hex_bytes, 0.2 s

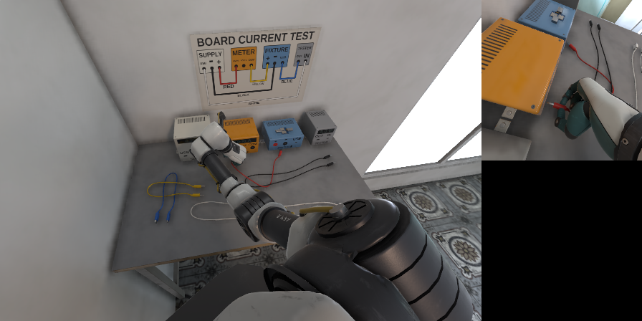R -36 659 589, -26 92 30, 96 26 4, 0, tips 17 35 106, 19 56 108, 7 45 63, -10 43 56, -22 42 51. Base. Head -40 49. Camera 685, 0 75 66, 100 0 0

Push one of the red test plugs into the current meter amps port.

8387FB817800800800FFF800800800800800800800800800800800800800800800800800800800800
